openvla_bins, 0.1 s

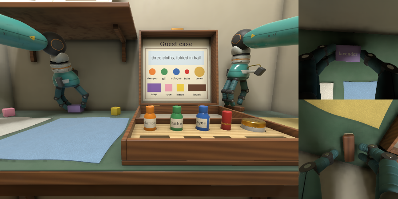R 348 8 495, -1 99 17, -93 6 -37, 42, tips 0 -30 146, 12 29 147, -12 29 147. L -310 23 513, 1 87 50, 100 -1 0, 47, tips 0 32 145, 12 -32 146, -12 -32 146. Base. Head 0 7. Camera 119, 0 -99 -12

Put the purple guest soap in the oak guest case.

128 128 128 128 128 128 85 128 128 128 128 128 128 128 128 128 131 127 117 132 128 128 64 128 128 128 128 128 128 128 128 128 128 128 128 128 128
